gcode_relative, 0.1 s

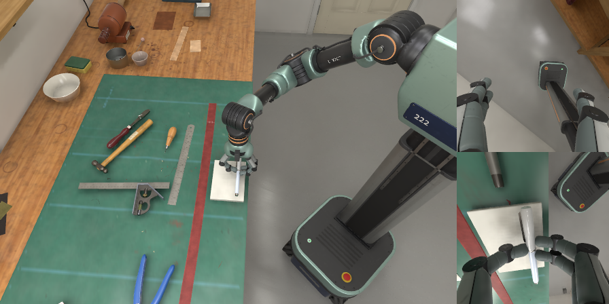R 427 -381 39, 10 17 -98, -67 74 6, 8, tips 0 -15 129, 12 10 130, -12 10 131. L 313 325 351, 0 0 -100, 0 -100 0, 126, tips 0 75 145, 12 -74 147, -12 -74 147. Camera 775 -24 899, -36 -43 -83, -76 65 0

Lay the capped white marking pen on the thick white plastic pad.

T1 G91 G1 X-0.3 Y-0.4 Z-1.9 A0.0 B0.0 C0.0 S0.0
T2 G91 G1 X0.5 Y0.2 Z-0.3
